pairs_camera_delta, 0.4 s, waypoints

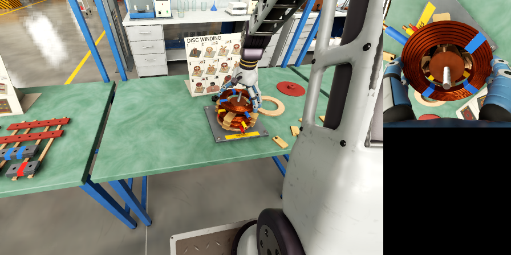R 199 -116 670, 0 69 72, -76 -47 45, 126, tips 19 -82 141, 18 82 141, -18 83 141, -18 -82 141. Base. Camera 1374, 0 -69 -72

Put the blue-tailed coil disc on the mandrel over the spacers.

position x=+0 y=+20 z=+20 thumb thumb_x=-1 thumb_y=+37 thumb_z=+9 index index_x=+1 index_y=-58 index_z=+8 middle middle_x=+1 middle_y=-56 middle_z=+8 ring ring_x=+1 ring_y=+58 ring_z=+8 | base forward=+0 left=+0 turn_left=+0.0
